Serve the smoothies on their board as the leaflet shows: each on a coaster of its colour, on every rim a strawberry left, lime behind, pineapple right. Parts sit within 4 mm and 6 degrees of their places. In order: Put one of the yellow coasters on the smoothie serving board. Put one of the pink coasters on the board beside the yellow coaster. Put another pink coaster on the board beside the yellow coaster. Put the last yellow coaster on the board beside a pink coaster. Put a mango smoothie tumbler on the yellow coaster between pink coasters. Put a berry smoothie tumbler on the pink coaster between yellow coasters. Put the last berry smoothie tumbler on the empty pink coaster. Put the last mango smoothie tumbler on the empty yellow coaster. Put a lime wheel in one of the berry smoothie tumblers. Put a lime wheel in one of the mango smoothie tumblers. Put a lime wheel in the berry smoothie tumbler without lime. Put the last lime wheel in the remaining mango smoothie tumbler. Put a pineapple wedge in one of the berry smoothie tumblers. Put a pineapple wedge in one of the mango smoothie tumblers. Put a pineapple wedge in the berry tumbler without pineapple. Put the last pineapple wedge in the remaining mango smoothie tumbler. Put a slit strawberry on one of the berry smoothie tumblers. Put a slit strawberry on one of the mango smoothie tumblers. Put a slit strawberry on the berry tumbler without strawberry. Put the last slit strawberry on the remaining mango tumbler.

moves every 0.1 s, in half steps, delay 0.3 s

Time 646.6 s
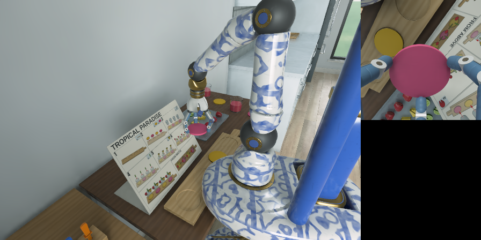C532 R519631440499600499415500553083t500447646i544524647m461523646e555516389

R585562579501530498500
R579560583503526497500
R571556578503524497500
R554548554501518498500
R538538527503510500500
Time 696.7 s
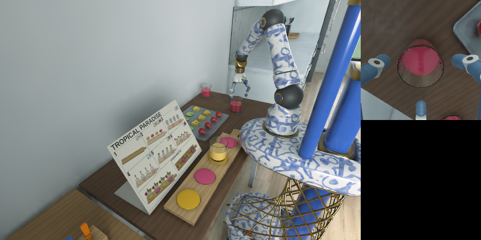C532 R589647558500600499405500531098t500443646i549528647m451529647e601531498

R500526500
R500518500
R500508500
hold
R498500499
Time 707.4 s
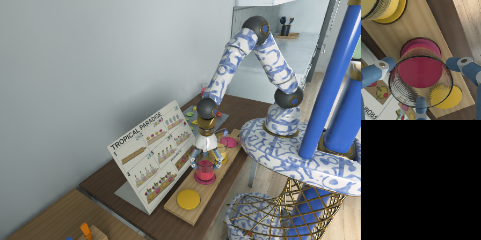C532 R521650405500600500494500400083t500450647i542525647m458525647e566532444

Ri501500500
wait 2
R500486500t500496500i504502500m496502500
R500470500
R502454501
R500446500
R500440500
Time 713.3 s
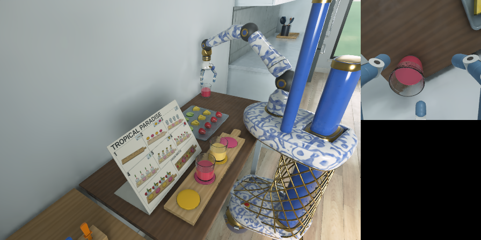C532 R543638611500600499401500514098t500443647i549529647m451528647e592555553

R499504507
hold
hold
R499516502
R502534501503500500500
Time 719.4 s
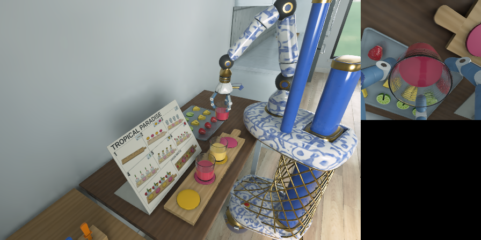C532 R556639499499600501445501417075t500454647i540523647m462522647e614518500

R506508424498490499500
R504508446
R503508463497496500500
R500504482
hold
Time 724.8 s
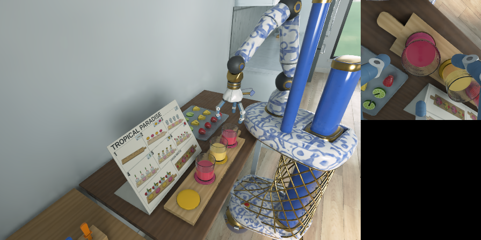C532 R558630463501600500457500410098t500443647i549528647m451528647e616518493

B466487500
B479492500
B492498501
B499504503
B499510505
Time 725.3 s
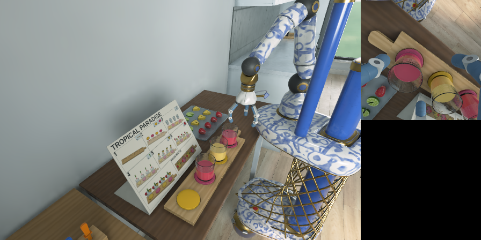C532 R573630453500600500457500410098t500443647i549528647m451528647e630518484

B498515508
B498520511
B498524514
B498529516
B497533519
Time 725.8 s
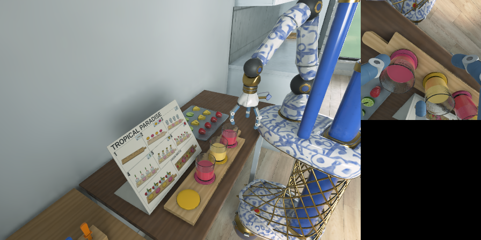C532 R571630448500600500458500409098t500443647i549528647m451528647e625518479

B497537521
B496540523
B496543524
B495545525
B495547526
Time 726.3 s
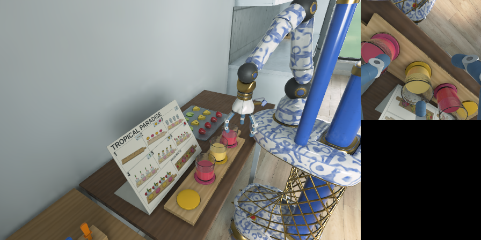C532 R560630431500600500464500407098t500443647i549528647m451528647e612518465

B495548527
B495548528
B495548528
B495548527
B495547526
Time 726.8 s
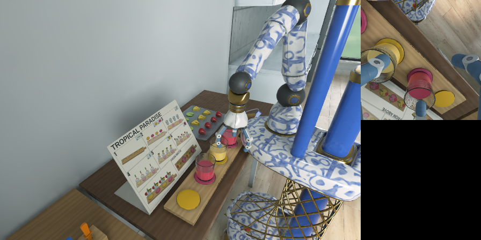C532 R547630406501600500473500404098t500443647i549528647m451528647e595518444

B495545525
B496542524
B496539522
B496536521
B497533519
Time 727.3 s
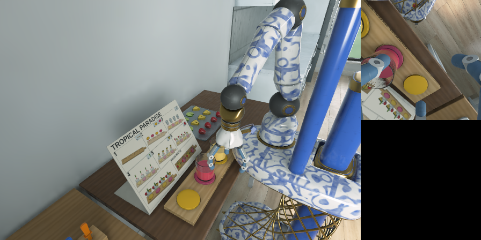C532 R536630379501600500483500402098t500443647i549528647m451528647e581518421

B498529516
B498524513
B498519511
R502498501 B498514508
B499509505
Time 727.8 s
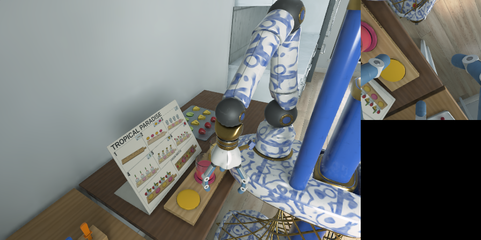C532 R529630359501600500489500401098t500443647i549528647m451528647e572518406

hold
hold
hold
hold
hold
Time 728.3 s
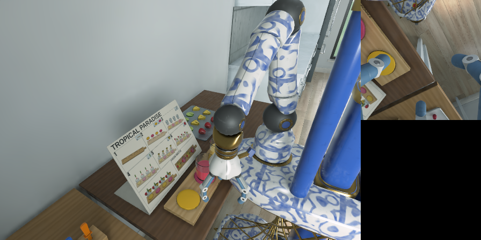C532 R528630353501600500491500400098t500443647i549528647m451528647e570518401

R490478502500506500500
R478454505500512500500
R456434512500520500500
R432424521500526500500
R413422532500534500500
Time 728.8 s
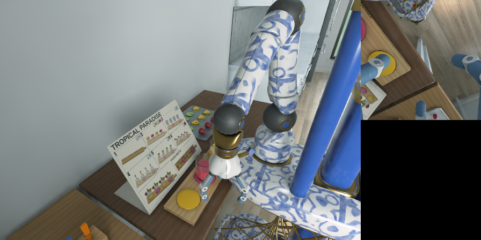C532 R527627353500600500489500401098t500443647i549528647m451528647e572518402

R404428542501542498500
R399436551501550498500
R397446560502558501500
R398454568502568501500
R398462574502574501500
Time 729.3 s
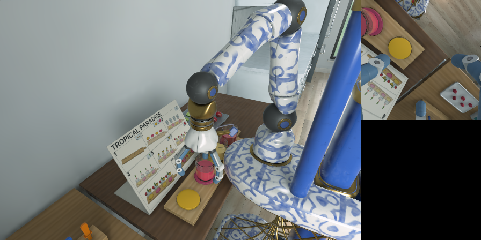C532 R507608360501600499460500408098t500443647i549528647m451528647e568518404

R400470581502578501500
R402478585502582501500
R405484588502582501500
R407488592502580501500
R409494596502576501500
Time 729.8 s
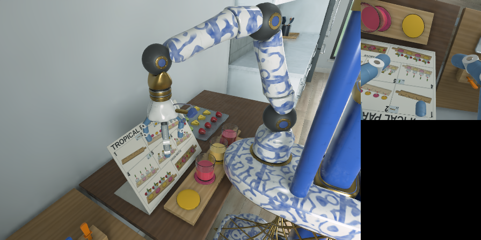C532 R481597379501600500414501450098t500443647i549528647m451528647e554523408

R412500598502572501500
R413506600502564501500
R416510599502554501500
R419518602502546501500
R425526602503540503500
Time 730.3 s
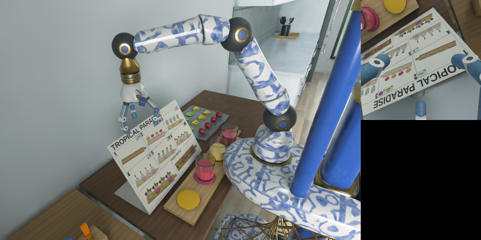C532 R457595403501600499401501516098t500443647i549528647m451528647e535534414

R440532590503530503500
R453534578500520503500
R459536570500516503500
R467556577502510501500
R479578581
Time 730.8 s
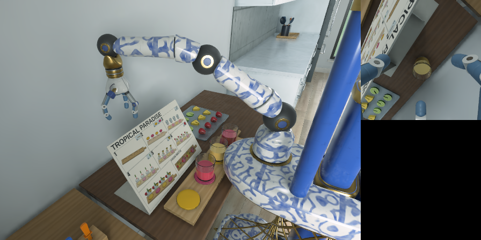C532 R439600427501600500413501550098t500443647i549528647m451528647e516556421

R492590574
R505590559
R517592545
R526598535
R528592523
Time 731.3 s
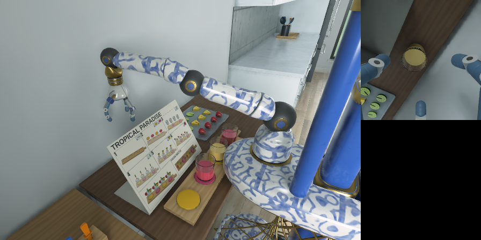C532 R433618447501600499416501555098t500443647i549528647m451528647e511569430

R522572511
R513546503
R506520500
hold
hold
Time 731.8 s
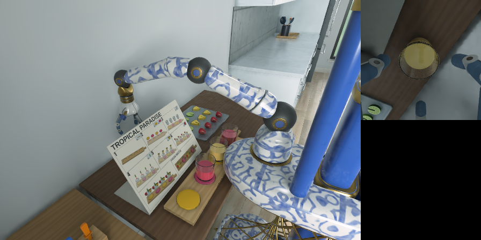C532 R439640453500600500416500555098t500443647i549528647m451528647e516562434

hold
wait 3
R501516498
R501534498
R500542500
R500540500
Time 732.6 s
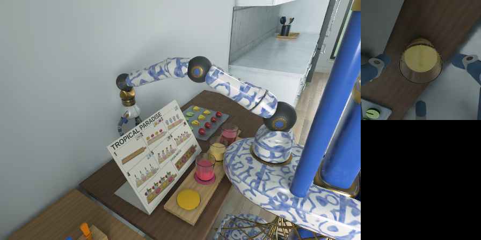C532 R439643453500600500416500555098t500443647i549528647m451528647e516562434

R500538500
R500534500
R500526500
R501518498
hold
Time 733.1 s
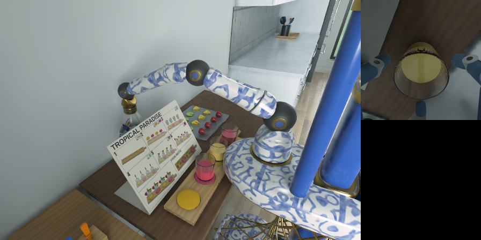C532 R439653453500600500416500555098t500443647i549528647m451528647e514566435

R500502500
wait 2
Rt500506500i496498500m504498500
hold
Rm504498500
Rt500503500i496498500m504498500
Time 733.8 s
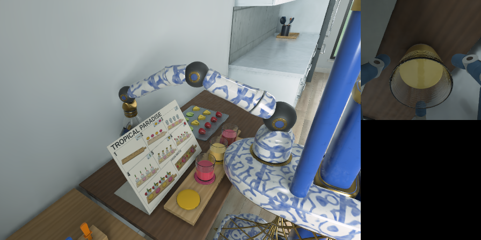C532 R439655453500600500416500555098t500443647i549528647m451528647e514567435

Rt500503500i496498500m504498500
Rt500504500i496498500m504498500
Rt500504500i496498500m504497500
Rt500505500i496497500m504497500
Rt500505500i496497500m499500500
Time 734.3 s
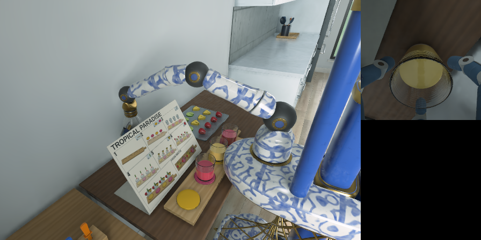C532 R439655453500600500416500555083t500451647i543525647m457525647e514567435

Rt500501500i496497500m499500500
Rt500505499i493496499m508496499
Rt500511498i486492497m517490497
Rt500517496i479488494m523487494
Rm522488495
Ri480489495
hold
Rm521488495
Rt500515497
hold
R500492500
R500478500
R500460500
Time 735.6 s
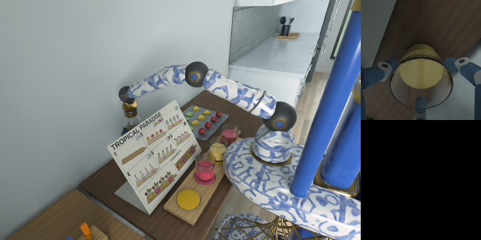C532 R439656453500600500416500555075t500456646i539522646m459523646e514567435

R503444500500498500500
R504424498500494500500
R508408496500488500500
R510396495500482500500
R511392493500476500500
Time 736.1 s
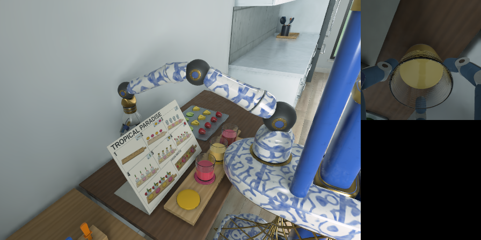C532 R439647453500600500416500554075t500456646i539522646m459523646e516562434

R511390493500472500500
R514388493500466500500
R514388493500464500500
R513388490498462499500i479490495
R513390490500464497500
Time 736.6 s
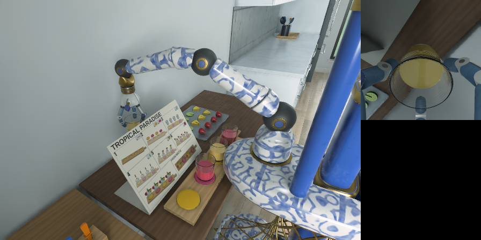C532 R442620451499600500407499536075t500456646i539522646m459523646e522552432

R515392492501466498500
R519398490500472500500
R526406485498480499500
R536424476498486499500
R552446466501490498500
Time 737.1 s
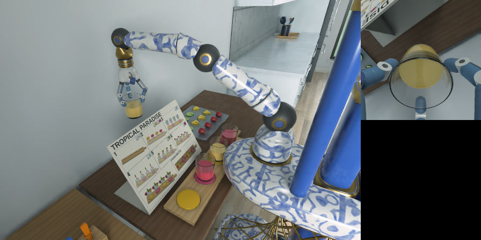C532 R445592449499600500400499504075t500456646i539523646m459523646e522552430

R570466454501492498500
R582486443
R582506433e608416474
R577520427
R569534425
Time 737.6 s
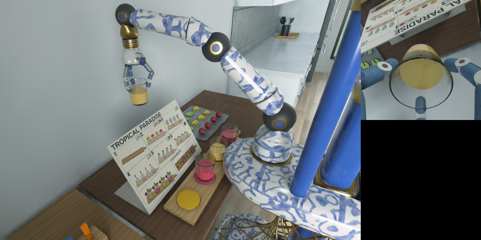C532 R458578441500600500400500493075t500456646i539523646m459523646e538534425

R556548421498500499500
R546556421
R537562422
R530566424
R525568424
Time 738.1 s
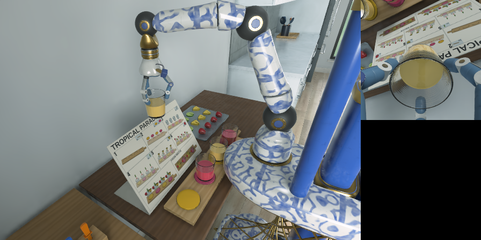C532 R476587421500600501400500493075t500456646i539523646m459523646e558521417

R522570424
R519572425
R516574425
R515574426
R513574425
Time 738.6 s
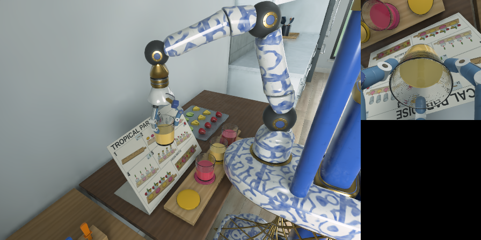C532 R483606401500600501400500493075t500456646i539523646m459523646e560521412

R513574425
R513574425
R514570428m522489495
R517560439
R524548460
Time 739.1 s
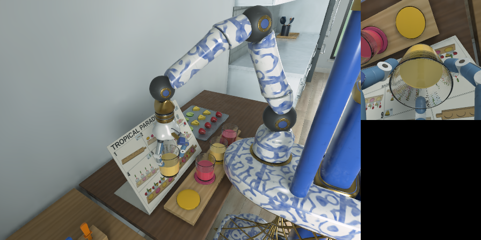C532 R487627382500600501400500493075t500456646i539523646m459523646e550524408

R525536479
R524526497
R517514504
R509504505
hold
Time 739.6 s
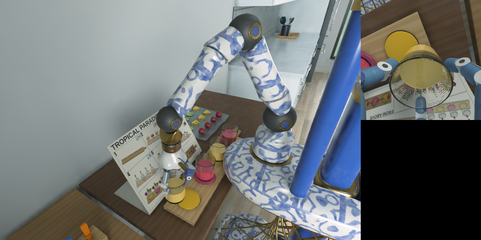C532 R492641371500600501400500493075t500456646i539523646m459524646e545527404

hold
R512502507
R524508512
R536512517
R539514519
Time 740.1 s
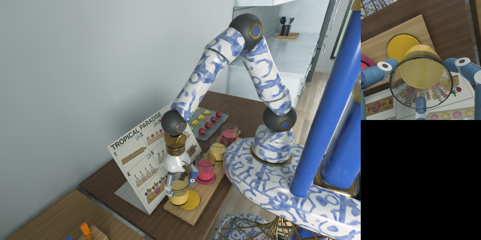C532 R494643371500600500400500493075t500456646i539523646m459524646e546527405

R533518517498500499500
R521518512
R510518506
R503514503
hold
